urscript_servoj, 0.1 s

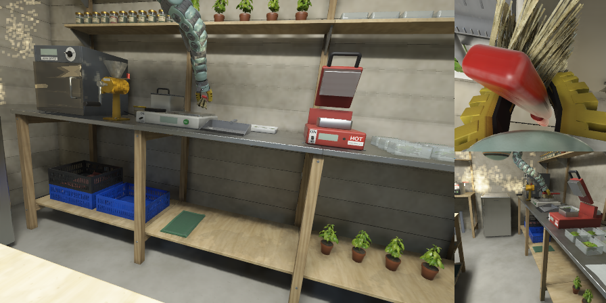R joints -44 -5 29 17 45 -12 18, 611 -54 1027, 53 0 -85, -27 95 -17, 36. Torso joints 948. Camera -649 -575 1008, 94 27 -20, 29 -95 8
servoj([-0.7741, -0.0885, 0.5105, 0.2936, 0.7937, -0.2111, 0.3163])
rq_move(149)
set_torso([0.948])

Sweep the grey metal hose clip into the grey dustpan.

servoj([-0.7673, -0.0377, 0.4848, 0.3120, 0.7473, -0.2909, 0.3666])
rq_move(255)
